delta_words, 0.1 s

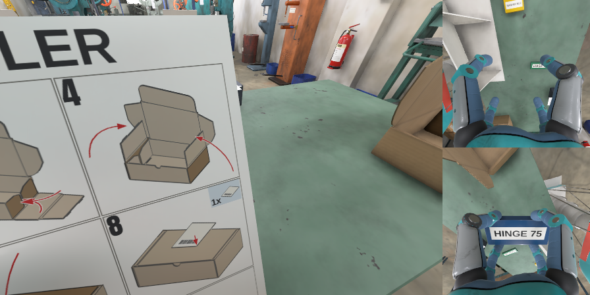R 248 -56 215, 0 100 -1, -86 0 -52, 69, tips 0 -40 123, 40 0 123, 0 42 123, -42 0 123. L -238 -55 204, 0 100 0, -87 0 50, 100, tips 0 57 123, 57 0 123, 0 -57 123, -57 0 123. Base. Head 0 40. Camera 268, 0 64 76, 100 0 0

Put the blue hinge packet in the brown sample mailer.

R right 64 down 17 near 21 ccw 6 close 15t500512497i480502495m500479495r520502496 L right 2 up 1 near 2 tipaway 0 open 1t500500500i500500500m500500500r499500500 B499500499
